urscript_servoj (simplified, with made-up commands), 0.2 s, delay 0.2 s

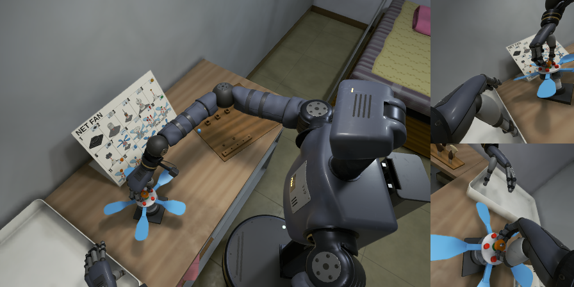R joints 78 26 -88 79 80 -47 1, 620 -22 152, 0 0 -100, 60 80 0, 20, tips 13 29 124, 24 64 125, 6 65 125, -10 41 57, -22 41 52. L joints 48 41 -46 64 120 -46 -56, 668 213 151, 16 -54 -82, -67 55 -50, 96, tips 15 12 123, 21 -106 124, 4 -106 125, -13 -107 122, -28 -104 102. Torso joints 722. Base. Camera 358 361 1088, 2 -57 -82, -99 -11 5
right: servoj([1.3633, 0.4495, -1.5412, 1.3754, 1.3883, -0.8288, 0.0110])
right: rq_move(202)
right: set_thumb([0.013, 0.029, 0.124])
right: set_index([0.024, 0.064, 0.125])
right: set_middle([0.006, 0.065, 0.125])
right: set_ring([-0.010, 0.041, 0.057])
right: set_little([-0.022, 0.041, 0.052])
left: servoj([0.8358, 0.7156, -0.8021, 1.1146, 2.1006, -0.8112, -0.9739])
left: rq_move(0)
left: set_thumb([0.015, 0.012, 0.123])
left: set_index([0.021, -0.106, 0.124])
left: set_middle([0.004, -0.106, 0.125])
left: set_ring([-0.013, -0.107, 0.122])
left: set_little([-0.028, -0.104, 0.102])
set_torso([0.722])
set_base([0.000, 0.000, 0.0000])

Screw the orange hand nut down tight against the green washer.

right: servoj([1.3574, 0.3983, -1.5741, 1.5165, 0.8363, -1.0814, 1.0194])
right: rq_move(242)
right: set_thumb([0.018, 0.052, 0.116])
right: set_index([0.022, 0.053, 0.122])
right: set_middle([0.006, 0.055, 0.121])
right: set_ring([-0.010, 0.042, 0.056])
right: set_little([-0.022, 0.042, 0.051])
left: servoj([0.8384, 0.7131, -0.8024, 1.1087, 2.1008, -0.8137, -0.9757])
